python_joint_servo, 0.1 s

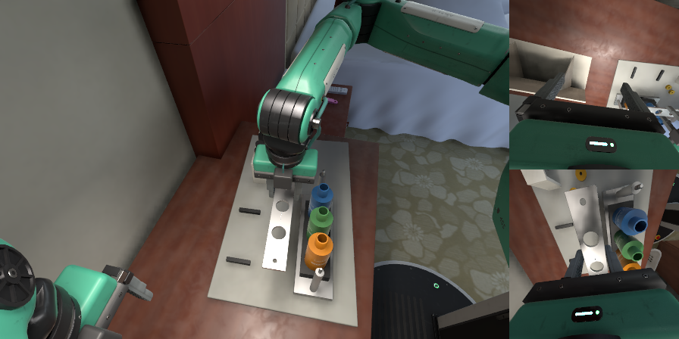R joints 96 30 -93 109 -85 88 -15, 521 -73 958, 0 0 -100, -100 -7 0, 41. L joints 97 40 -80 83 93 -104 45, 662 253 1061, 0 0 -100, 0 -100 0, 110. Torso joints 579. Camera 472 227 1414, 22 -59 -78, -96 -26 -7
right.servo_j([1.680, 0.523, -1.623, 1.906, -1.489, 1.544, -0.259])
right.gripper.move(0.041)
left.servo_j([1.685, 0.689, -1.399, 1.454, 1.630, -1.823, 0.781])
left.gripper.move(0.110)
torso.move(0.579)

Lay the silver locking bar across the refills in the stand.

right.servo_j([1.706, 0.563, -1.592, 2.062, -1.445, 1.565, -0.141])
right.gripper.move(0.031)
left.servo_j([1.684, 0.689, -1.400, 1.454, 1.629, -1.822, 0.780])
